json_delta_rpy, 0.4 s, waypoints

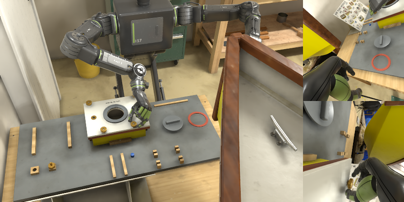R 535 -158 132, 49 -62 -62, 79 61 1, 20, tips 15 22 124, 15 72 125, 6 43 74, -10 40 66, -21 39 60. L 497 296 191, 1 0 -100, -68 73 -1, 22, tips 15 -21 124, 15 -73 125, 7 -43 74, -10 -40 66, -21 -39 60. Base. Camera 1373 -308 1095, -69 18 -70, 25 97 1

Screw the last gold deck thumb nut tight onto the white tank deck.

{"right": {"position": {"x": 2.5, "y": -3.8, "z": 0.0}, "rotation": {"roll": -0.2, "pitch": -0.3, "yaw": -0.8}, "grip": 0.16, "thumb": {"thumb_x": 1.0, "thumb_y": 5.0, "thumb_z": 0.0}, "index": {"index_x": 0.0, "index_y": -5.0, "index_z": 0.0}, "middle": {"middle_x": -0.1, "middle_y": 0.1, "middle_z": 0.0}, "ring": {"ring_x": 0.0, "ring_y": 0.0, "ring_z": -0.3}, "little": {"little_x": -0.7, "little_y": 0.8, "little_z": -0.7}}, "left": {"position": {"x": 0.1, "y": 0.0, "z": -0.1}, "rotation": {"roll": 0.0, "pitch": -0.1, "yaw": 0.0}, "thumb": {"thumb_x": -0.3, "thumb_y": 0.6, "thumb_z": 0.0}, "index": {"index_x": -0.4, "index_y": -0.3, "index_z": 0.5}, "middle": {"middle_x": 0.0, "middle_y": -0.1, "middle_z": 0.2}, "ring": {"ring_x": 0.0, "ring_y": -0.5, "ring_z": -0.6}, "little": {"little_x": 0.2, "little_y": 0.0, "little_z": 0.1}}, "base": {"forward": -0.6, "left": -0.1, "turn_left": 0.0}}
